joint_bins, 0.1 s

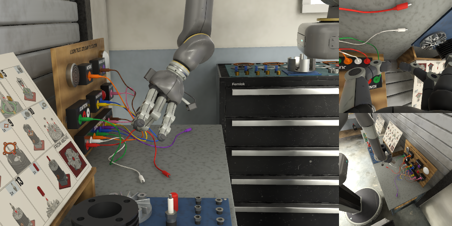R joints -16 47 -3 127 -23 -45 -54, 579 214 129, 49 46 -74, -50 85 19, 17, tips 0 -21 158, 30 124 157, 0 19 160, -30 123 158. Torso joints 902. Base. Camera 275 1131 411, 22 -94 -24, -97 -22 -3

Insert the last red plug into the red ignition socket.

132 131 126 121 93 124 144 29 128 128 128 128 128 128 128 128 128 128 128 128 128 128 128 128
